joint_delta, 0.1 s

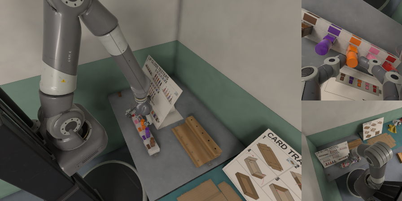R joints -5 20 -15 142 13 23 -128, 383 -48 109, 0 3 -100, -8 100 3, 22, tips 0 -23 175, 30 95 176, 0 22 178, -30 94 177. Torso joints 808. Base. Camera 47 -483 831, 47 51 -72, 71 -70 -3

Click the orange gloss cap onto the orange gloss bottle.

R500500500500500500500511t500493500i500517491m500505500r500516491 B500500500
